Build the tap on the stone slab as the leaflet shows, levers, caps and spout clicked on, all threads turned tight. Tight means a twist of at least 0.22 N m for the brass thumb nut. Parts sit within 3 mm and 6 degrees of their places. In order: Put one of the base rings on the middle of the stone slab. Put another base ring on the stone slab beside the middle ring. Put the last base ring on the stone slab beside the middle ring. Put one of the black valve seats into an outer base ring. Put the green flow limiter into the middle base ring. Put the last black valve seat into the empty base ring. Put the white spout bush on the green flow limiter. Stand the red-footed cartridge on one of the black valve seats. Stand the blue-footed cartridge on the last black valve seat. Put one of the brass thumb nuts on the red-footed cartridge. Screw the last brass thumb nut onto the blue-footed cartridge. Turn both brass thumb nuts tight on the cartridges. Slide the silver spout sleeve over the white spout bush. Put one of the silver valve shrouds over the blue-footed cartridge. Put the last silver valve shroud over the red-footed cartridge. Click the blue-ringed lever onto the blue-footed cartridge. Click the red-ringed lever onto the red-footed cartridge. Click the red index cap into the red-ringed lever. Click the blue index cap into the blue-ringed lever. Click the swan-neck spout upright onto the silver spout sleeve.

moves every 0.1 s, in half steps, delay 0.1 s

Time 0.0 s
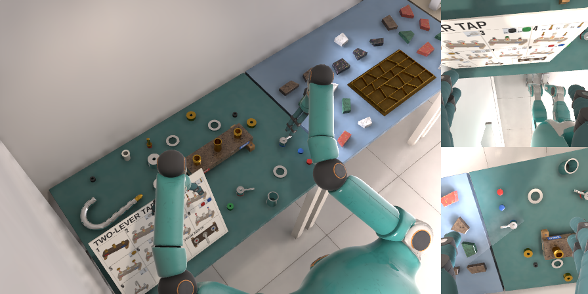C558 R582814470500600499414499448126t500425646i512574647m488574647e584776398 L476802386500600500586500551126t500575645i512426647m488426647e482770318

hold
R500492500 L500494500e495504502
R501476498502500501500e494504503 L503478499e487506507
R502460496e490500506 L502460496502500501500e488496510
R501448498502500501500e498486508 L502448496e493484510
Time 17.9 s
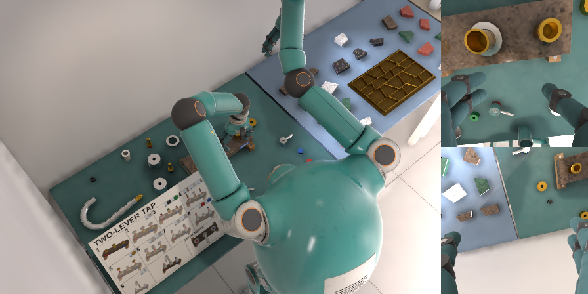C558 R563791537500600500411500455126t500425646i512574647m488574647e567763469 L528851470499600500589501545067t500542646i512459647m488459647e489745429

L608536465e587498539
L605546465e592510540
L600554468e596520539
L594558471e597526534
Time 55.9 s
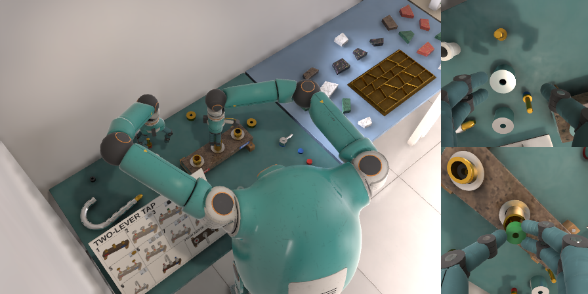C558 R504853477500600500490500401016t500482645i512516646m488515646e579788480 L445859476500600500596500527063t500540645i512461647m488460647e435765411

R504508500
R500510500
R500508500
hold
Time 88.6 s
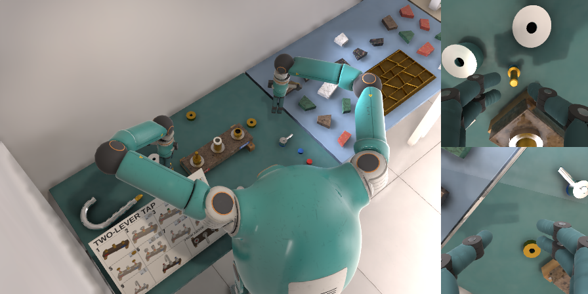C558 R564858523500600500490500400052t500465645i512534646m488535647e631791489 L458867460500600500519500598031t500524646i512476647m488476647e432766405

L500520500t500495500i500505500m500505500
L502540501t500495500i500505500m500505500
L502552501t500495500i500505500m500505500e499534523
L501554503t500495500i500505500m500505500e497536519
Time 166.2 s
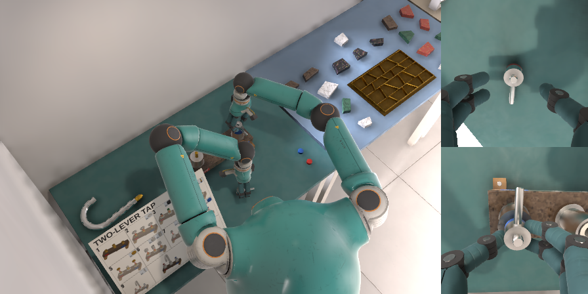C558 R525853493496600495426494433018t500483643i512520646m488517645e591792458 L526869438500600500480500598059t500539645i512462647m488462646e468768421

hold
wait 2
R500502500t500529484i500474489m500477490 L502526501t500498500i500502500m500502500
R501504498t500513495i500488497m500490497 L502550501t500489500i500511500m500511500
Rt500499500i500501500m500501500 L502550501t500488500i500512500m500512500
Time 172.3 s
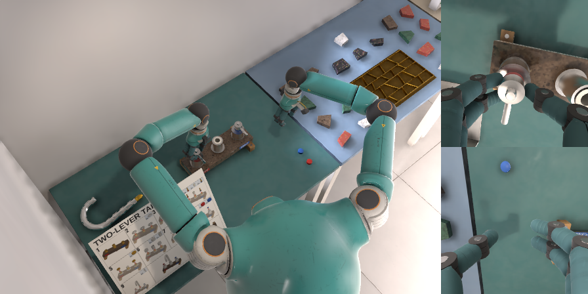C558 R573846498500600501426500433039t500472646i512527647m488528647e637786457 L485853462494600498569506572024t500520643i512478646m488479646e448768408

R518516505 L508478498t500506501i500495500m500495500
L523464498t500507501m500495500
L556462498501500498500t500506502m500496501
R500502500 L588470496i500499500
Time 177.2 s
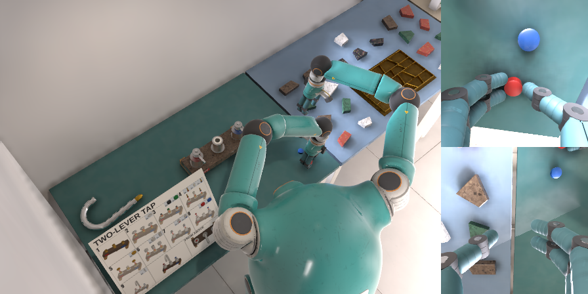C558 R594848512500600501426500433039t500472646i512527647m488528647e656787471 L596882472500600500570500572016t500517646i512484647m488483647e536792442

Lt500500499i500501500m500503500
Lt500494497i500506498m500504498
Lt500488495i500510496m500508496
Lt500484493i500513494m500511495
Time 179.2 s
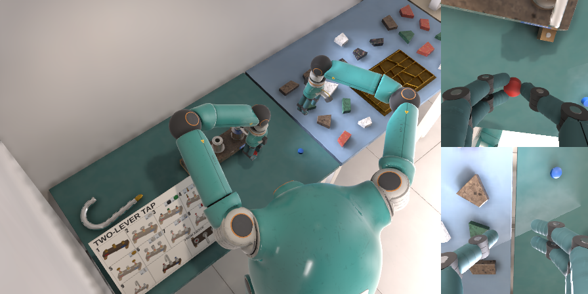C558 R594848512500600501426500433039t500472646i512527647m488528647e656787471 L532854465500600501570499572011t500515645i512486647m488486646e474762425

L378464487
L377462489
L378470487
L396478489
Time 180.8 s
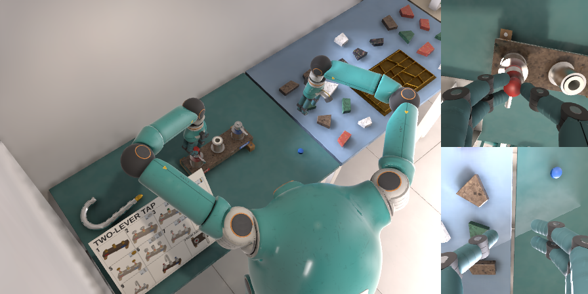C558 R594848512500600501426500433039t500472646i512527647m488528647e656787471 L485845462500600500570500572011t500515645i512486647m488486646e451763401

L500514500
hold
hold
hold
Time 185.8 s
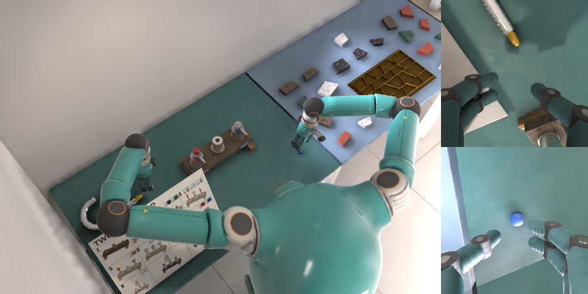C558 R589872484500600500426500433032t500475645i512524647m488524647e661798469 L437853428501600501474499596038t500528645i512473647m488473647e439770356

L405550433499436502500
L407552437499444502500
L423550446500462500500
L440544457500480500500
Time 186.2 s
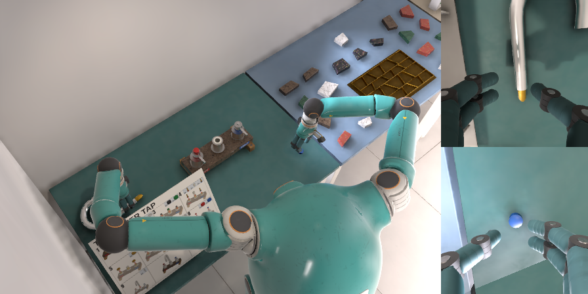C558 R589872484500600500426500433032t500475645i512524647m488524647e661798469 L416864413500600501434500575038t500528645i512473647m488473647e439772351

L462532474
L479522484499498502500
L492512495
hold
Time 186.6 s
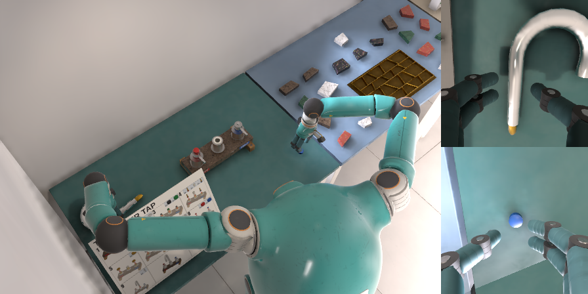C558 R589872484500600500426500433032t500475645i512524647m488524647e661798469 L409871407500600500429500571038t500528645i512473647m488473647e439773352

hold
hold
hold
R501518498t500503500i500496500m500495500
R501534498t500504500i500495500
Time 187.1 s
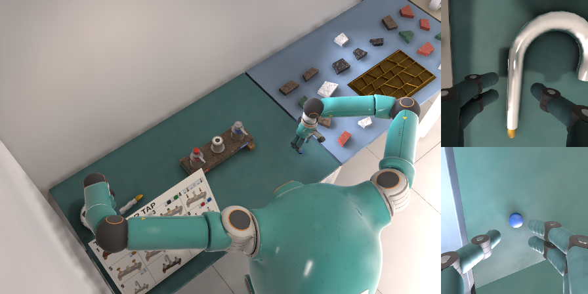C558 R589872484500600500426500433032t500475645i512524647m488524647e660798469 L409871407500600500429500571038t500528645i512473647m488473647e439773352

R504542498t500504500i500495500m500494500
R503538499t500504501i500495500m500494500
R501528498t500504501i500495500m500494500
R500516500t500505500i500495500m500494500
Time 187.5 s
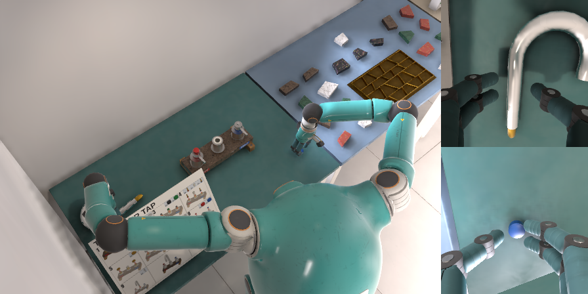C558 R589881484500600500426500433020t500480646i512518647m488517647e660803469 L409871407500600500429500571038t500528645i512473647m488473647e439773352

R500508500t500506500i500495500m500494500
Rt500501500i500498500m500497500
Rt500506497i500496498m500496498
Rt500512495i500492496m500492496
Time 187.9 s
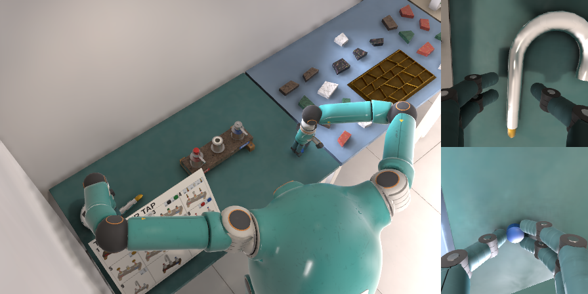C558 R589882484500600500426500433015t500482646i512515647m488513647e660803469 L409871407500600500429500571038t500528645i512473647m488473647e439773352

Rt500516493i500489495m500489495
hold
hold
R498500499
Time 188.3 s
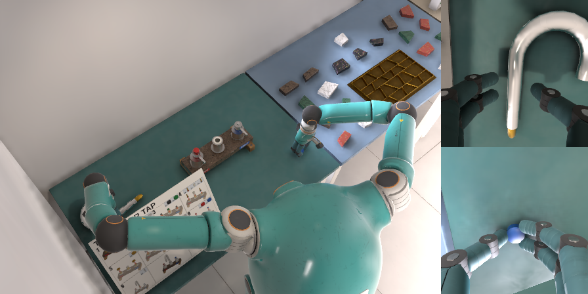C558 R589882484500600500426500433012t500484645i512514646m488512646e660803469 L409871407500600500429500571038t500528645i512473647m488473647e439773352

R487484501
R473466505e475480510
R450446511501500498500
R427434515
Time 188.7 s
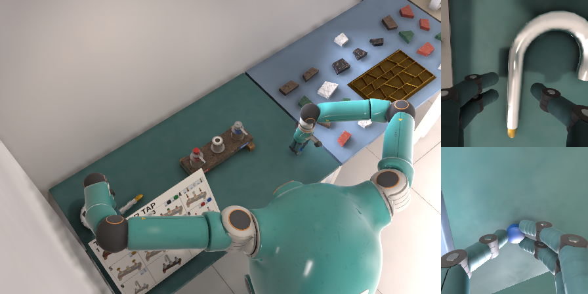C558 R585877484500600500426500433012t500484645i512514646m488512646e655800471 L409871408500600500429500571038t500528645i512473647m488473647e439773352

R411428517
R404428520
R400430520
R398432519
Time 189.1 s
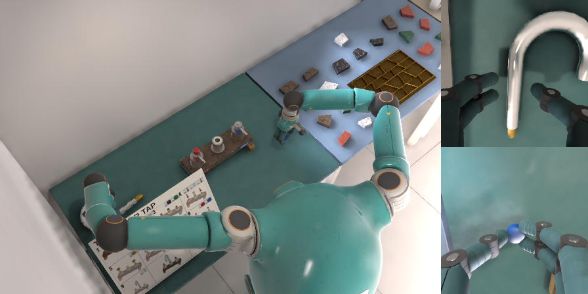C558 R565861488501600500426500433012t500484645i512514646m488512646e635794475 L409871407500600500429500571038t500528645i512473647m488473647e439773352

R396434519
R395438521
R392444521
R395454521
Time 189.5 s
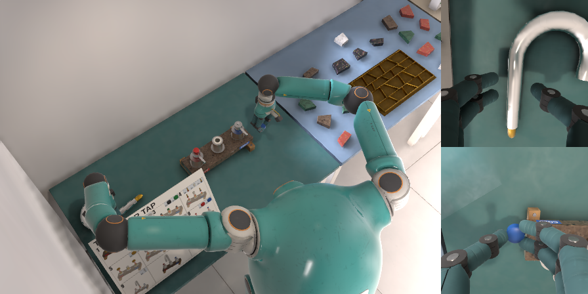C558 R542847492501600499426500433012t500484645i512514646m488512646e610788472 L409871407500600500429500571038t500528645i512473647m488473647e439773352

R408472518
R427490515
R455506512
R479514508
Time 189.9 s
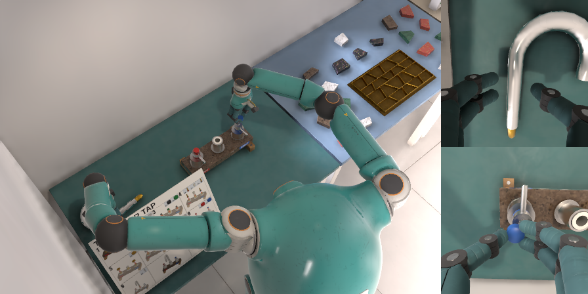C558 R523842495501600499426500432011t500484645i512514646m488512646e589787463 L409871407500600500429500571038t500528645i512473647m488473647e439773352

R492510505
R499504502
hold
hold
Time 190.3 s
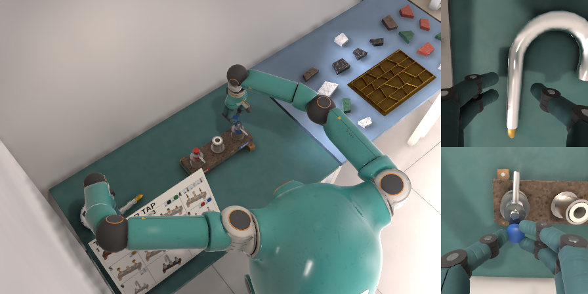C558 R521844496500600500426500432011t500484645i512514646m488512646e588787463 L409871407500600500429500571038t500528645i512473647m488473647e439773352

hold
R510502492
R519506481
R518506483
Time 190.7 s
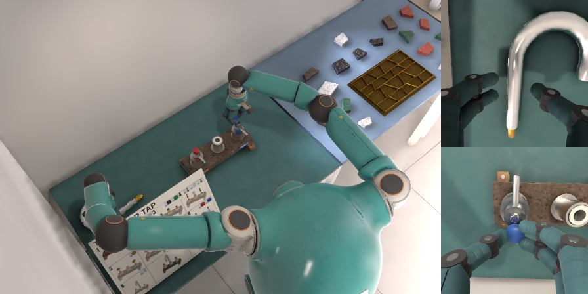C558 R524845494500600500426500433011t500484645i512514646m488512646e592787465 L409871407500600500429500571038t500528645i512473647m488473647e439773352

R508504491
R500510496
R498518499
R500514500
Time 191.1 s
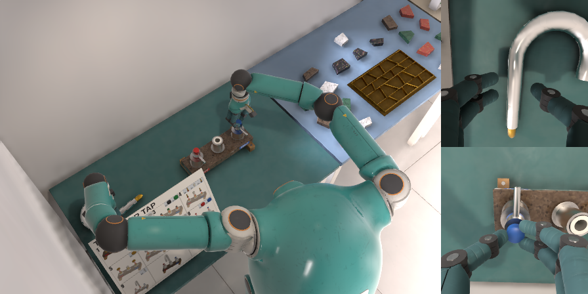C558 R524847493500600500426500433012t500484645i512514646m488512646e594789466 L409871407500600500429500571038t500528645i512473647m488473647e439773352

hold
hold
hold
Rt500507497i500495498m500494498
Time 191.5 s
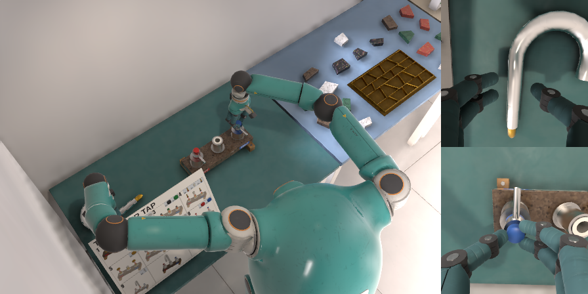C558 R525847493500600500426500433011t500484645i512514646m488512646e594789466 L409871407500600500429500571038t500528645i512473647m488473647e439773352

Rt500501500i500499500m500499500
Rt500499500i500501500m500502500
Rt500498500i500503500m500503500
Rt500498500
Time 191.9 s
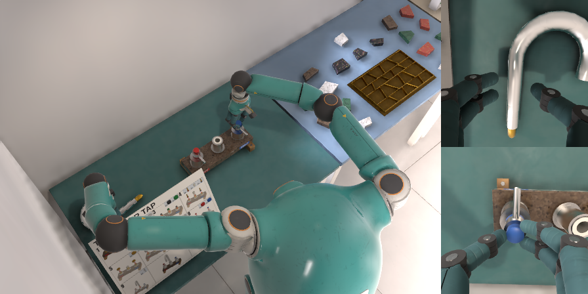C558 R525847493500600500426500433016t500482645i512515646m488514646e594789466 L409871407500600500429500571038t500528645i512473647m488473647e439773352

R500498500
R502486501m500501500
R503474502i500501500m500503500
R503480502i500501500
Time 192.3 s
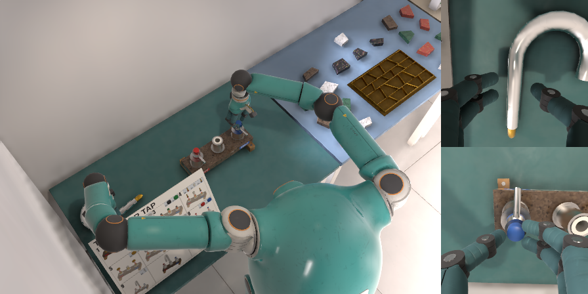C558 R525844493500600500426500433019t500481645i512517646m488516646e595787466 L409871407500600500429500571038t500528645i512473647m488473647e439773352

Ri500502500
R500500500
Rt500499500
Rt500504500i500497500m500496500
Rt500505500i500496500m500495500
R500500500t500505500i500496500
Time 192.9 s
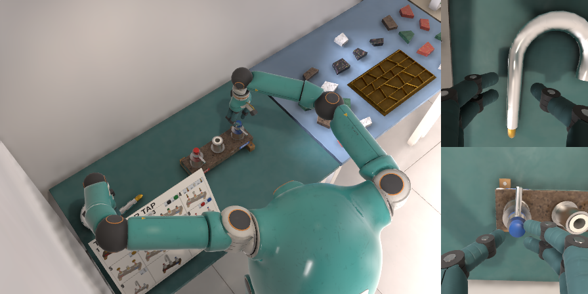C558 R525844493500600500426500433018t500482645i512518646m488517647e595787466 L409871407500600500429500571038t500528645i512473647m488473647e439773352

Rt500505500i500496500m500495500
Rt500505500i500496500m500495500
R500502500502500501500t500505500i500496500m500495500
R500504500t500505500i500496500m500495500
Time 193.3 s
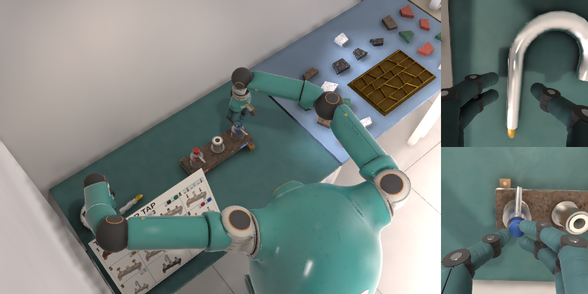C558 R525844493500600500426500433006t500489645i512513646m488511647e595787467 L409871407500600500429500571038t500528645i512473647m488473647e439773352

R500510500t500505500i500496500m500495500
R500514500t500504500i500496500m500495500
R500518500i500496500
R502522501t500501500i500496501
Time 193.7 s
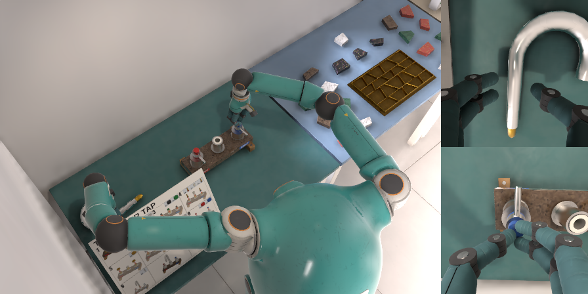C558 R525844493499600501426500433000t500493646i512508646m488506646e595787467 L409871407500600500429500571038t500528645i512473647m488473647e439773352

R503526502
Rt500506497i500498499m500497499
R504516505t500507497i500498499
R504506505
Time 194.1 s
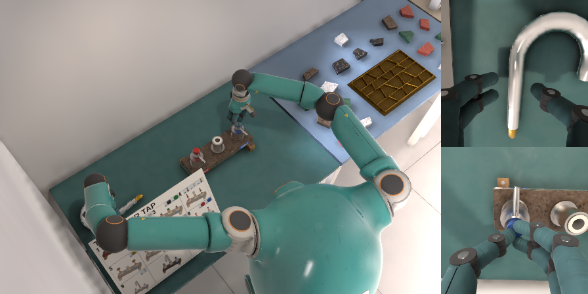C558 R525845493499600501426500433000t500493646i512507646m488504646e595788467 L409871407500600500429500571038t500528645i512473647m488473647e439773353

R502496501m500497499
R502490501
R500488500i500498499
Rt500505498i500497499m500496499
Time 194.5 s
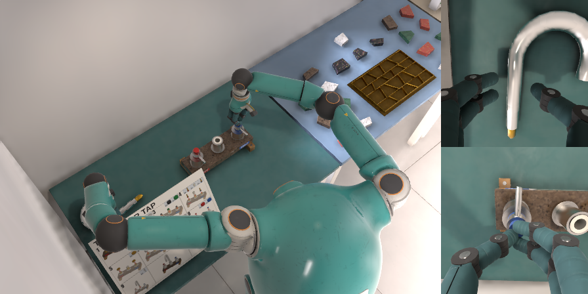C558 R525844493500600500426500433000t500496645i512506646m488504646e595787467 L409871408500600500429500571038t500528645i512473647m488473647e439773352

Rt500506497m500495498
Rt500507497i500496499m500494498
R503500502 L500506500t500496500i500504500m500504500
R518490505t500499499i500503500m500501499 L502528501i500505500m500505500
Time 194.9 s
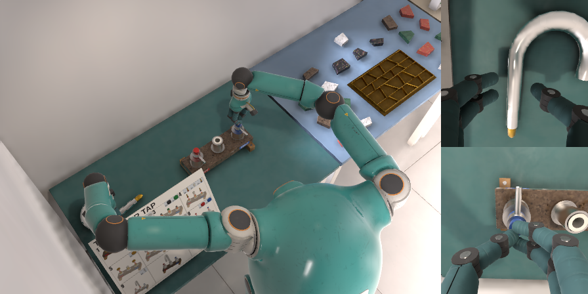C558 R525843493500600501426500433000t500497645i512505646m488504646e595786467 L409871408500600500429500571038t500528645i512473647m488473647e439773352

R539480510t500485501i500514501m500514501 L502550504t500496500i500505500m500505500
R571486519t500476501i500521501m500523501 L502550504t500496500i500505500m500505500
R600500525t500478501i500519501m500521501 L501538503t500496500i500505500m500505500
R612516528497500501500 L502522501t500496500i500505500m500505500
